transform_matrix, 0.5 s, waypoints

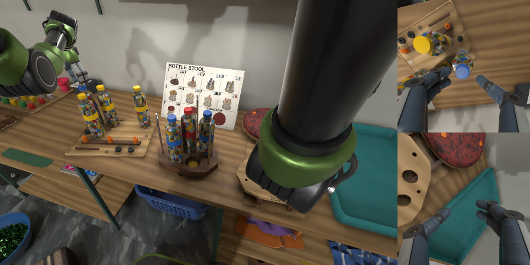R 530 -482 217, 52 -30 -80, 69 -40 60, 45, tips 0 -32 146, 12 30 147, -12 30 147. L 590 532 257, 0 0 -100, 32 95 0, 45, tips 0 32 145, 12 -31 147, -12 -31 146. Base. Camera -35 -180 604, 74 18 -64, 24 -97 0
right matrix: 0.497 0.692 0.524 0.530 0.868 -0.396 -0.300 -0.482 0.000 0.603 -0.798 0.217; gripper: 0.045; thumb: 0.000 -0.032 0.146; index: 0.012 0.030 0.147; middle: -0.012 0.030 0.147
left matrix: -0.947 0.321 0.001 0.590 0.321 0.947 -0.002 0.532 -0.002 -0.002 -1.000 0.257; gripper: 0.045; thumb: 0.000 0.032 0.145; index: 0.012 -0.031 0.147; middle: -0.012 -0.031 0.146
base: 0.000 0.000 0.000

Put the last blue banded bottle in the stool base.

right matrix: 0.497 0.693 0.523 0.530 0.868 -0.397 -0.299 -0.482 0.001 0.602 -0.798 0.217; gripper: 0.046; index: 0.012 0.031 0.147; middle: -0.012 0.031 0.147
left matrix: -0.947 0.320 0.000 0.587 0.320 0.947 -0.003 0.531 -0.001 -0.003 -1.000 0.232; gripper: 0.042; thumb: 0.000 0.030 0.146; index: 0.012 -0.029 0.147; middle: -0.012 -0.029 0.147
